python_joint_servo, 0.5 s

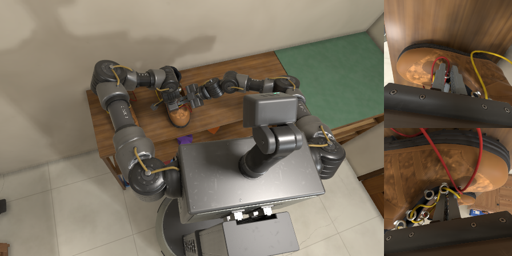R joints 66 15 -94 81 -29 0 33, 540 93 105, 9 77 -64, -90 -21 -38, 4. L joints 87 21 -114 103 -59 -23 90, 534 134 100, 28 -7 -96, 94 21 26, 13. Torso joints 840. Base. Camera -100 242 1196, 41 -16 -90, -16 -98 10
right.servo_j([1.154, 0.255, -1.648, 1.417, -0.501, -0.001, 0.578])
right.gripper.move(0.004)
left.servo_j([1.518, 0.361, -1.992, 1.790, -1.022, -0.410, 1.579])
left.gripper.move(0.013)
torso.move(0.840)
base.move(0.000, 0.000, 0.000)

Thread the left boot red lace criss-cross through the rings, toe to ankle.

right.servo_j([1.209, 0.301, -1.665, 1.515, -0.554, -0.083, 0.648])
right.gripper.move(0.000)
left.servo_j([1.529, 0.379, -1.988, 1.818, -1.033, -0.411, 1.589])
torso.move(0.842)
